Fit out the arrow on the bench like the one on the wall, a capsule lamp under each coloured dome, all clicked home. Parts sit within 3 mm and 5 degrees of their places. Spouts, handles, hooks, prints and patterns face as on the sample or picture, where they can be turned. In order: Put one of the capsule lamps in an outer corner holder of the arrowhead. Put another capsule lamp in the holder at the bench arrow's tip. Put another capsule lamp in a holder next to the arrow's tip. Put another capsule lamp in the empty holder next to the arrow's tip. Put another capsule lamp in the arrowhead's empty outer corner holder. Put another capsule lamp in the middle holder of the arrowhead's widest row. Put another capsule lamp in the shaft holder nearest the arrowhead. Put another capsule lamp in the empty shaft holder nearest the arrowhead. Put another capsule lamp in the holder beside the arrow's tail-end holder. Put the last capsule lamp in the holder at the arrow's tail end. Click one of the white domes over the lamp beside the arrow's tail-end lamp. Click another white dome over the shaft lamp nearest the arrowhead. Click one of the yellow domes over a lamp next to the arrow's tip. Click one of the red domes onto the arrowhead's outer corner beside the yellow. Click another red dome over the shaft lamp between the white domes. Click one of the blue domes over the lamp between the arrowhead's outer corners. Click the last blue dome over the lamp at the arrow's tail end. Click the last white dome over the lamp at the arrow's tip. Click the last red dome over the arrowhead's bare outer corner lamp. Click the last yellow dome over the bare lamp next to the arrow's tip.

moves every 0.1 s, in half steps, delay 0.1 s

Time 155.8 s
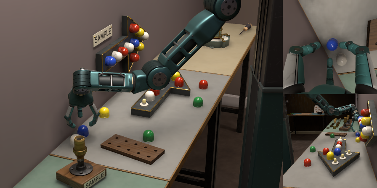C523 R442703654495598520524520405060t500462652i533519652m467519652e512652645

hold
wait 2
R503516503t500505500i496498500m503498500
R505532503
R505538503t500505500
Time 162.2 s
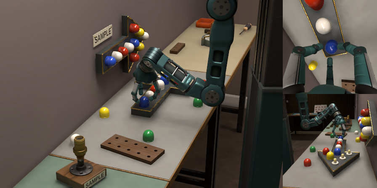C523 R499698701494598518532519407056t500465652i531518652m467519652e563677664

R432500429496500498500
R428500425493500498500
R430500423
R430500423496500498500
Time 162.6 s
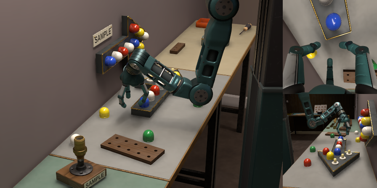C523 R484698686495599515532516406061t500462653i533519652m466520653e549675662

R430502423493498498500
R430502423
R428502425494500500500
R428502425494500500500
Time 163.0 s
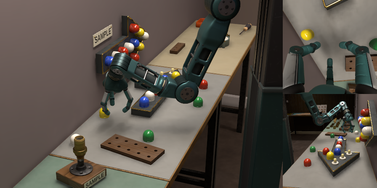C523 R469698669497599512533512406061t500462653i533519652m466520653e534669656

R430502423493500498500
R430502423
R428504425494500500500
R432506426494500500500
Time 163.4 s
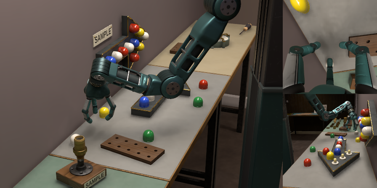C523 R453699652498600508532509406061t500462653i533519652m466520653e519659648

R439508434494498500500
R448510444
R463512458497500500500
R476512473497500500500
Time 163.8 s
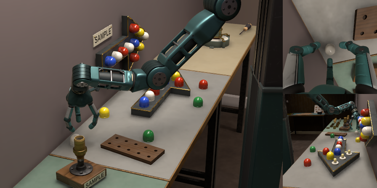C523 R442701640499600506533506406061t500462653i533519652m466520653e510650642

R489510488
R497506497
hold
hold
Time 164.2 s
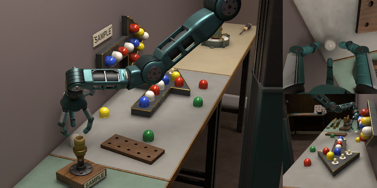C523 R438703636499600504533505406061t500462653i533519652m466520653e507645640

hold
R499518501t500505500i496498500m505497500
R497534503
R498540504t500505500m505497500
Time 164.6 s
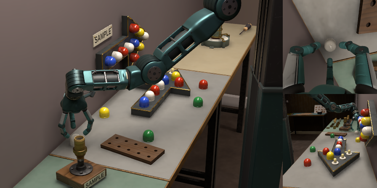C523 R438705636499600504533504406057t500464653i532518652m468518653e507645640

R499536501t500505500i496498500m505497500
R500530500t500505500i496498500m505497500
R500518500t500505500i496498500m505497500
R500508500t500505500i496498500m505497500
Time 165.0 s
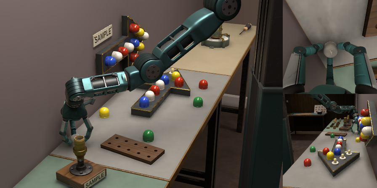C523 R438713637499600504533504406043t500471652i527515652m475515653e505643640

R500502500t500505500i496498500m505497500
Rt500505500i496498500m505497500
Rt500506497i492495497m509495496
Rt500519491i476486488m524486486
R500500500t500530483i464479475m537479473
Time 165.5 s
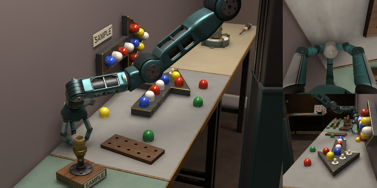C523 R438713637499600504533504406037t500474652i525514652m477513653e505643640

R500488500t500532481i461477471m539477469
R501478504t500530482
R510480520500502500500t500530483
R524486540500504500500
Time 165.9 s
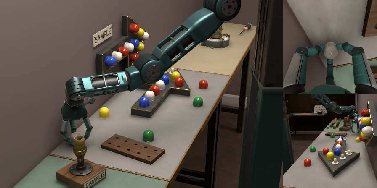C523 R438711637499600504533504406034t500477651i524514652m478512652e506644640

R539488562500506500500m539478470
R549486579500508500500
R553482590500510500500
R555482593500510500500
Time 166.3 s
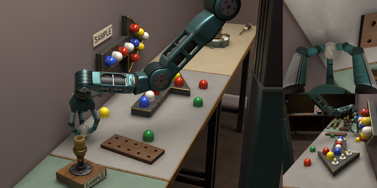C523 R447707652499600504528504404034t500477651i524514652m478512652e518659651

R557482594500508500500
R558482596501508499500
R557482594501510499500
R557482594500510500500
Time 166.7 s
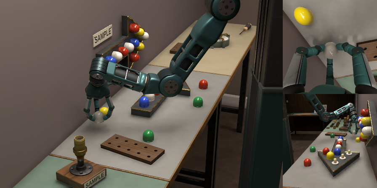C523 R458704670499600504523504403034t500477651i524514652m478512652e526665658

R557484594500508500500
R557484594501508499500
R557484594501510499500
R557484594501510499500
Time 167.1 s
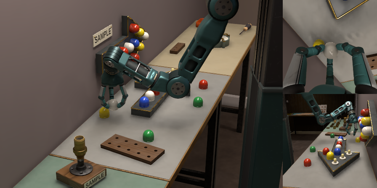C523 R471700690499600504516504401034t500477651i524514652m478512652e535670666

R557486594501508499500t500529484i461478472m539479470
R556484597501508499500i461479472m539479470
R558484596501510499500i461479472m539479470
R557486594500510500500i461479472m539479470
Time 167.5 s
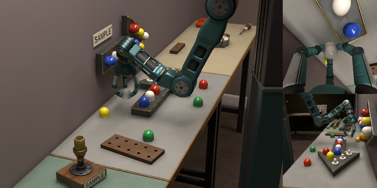C523 R484696711500600504509504401034t500477651i524514652m478512652e540672673

R558486596500510500500i461479471m539479470
R558486596501508499500i461479471m539479470
R557486594501508499500i461479471m539479470
R557488594501510499500i461479472m540479470
